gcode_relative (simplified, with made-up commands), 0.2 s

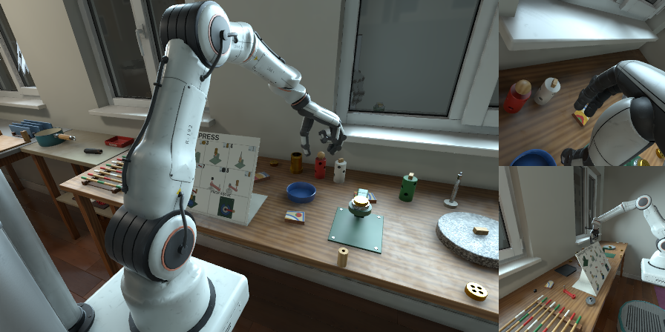R 723 -137 987, -2 -1 -100, 55 -84 0, 66, tips 21 23 177, 34 110 178, 9 110 178, -14 57 94, -31 55 84. Base. Camera -170 -321 1397, 78 42 -46, 44 -90 -7

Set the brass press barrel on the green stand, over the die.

G91 G1 X33.4 Y31.1 Z-6.8 A0.2 B0.2 C7.4 S66.0
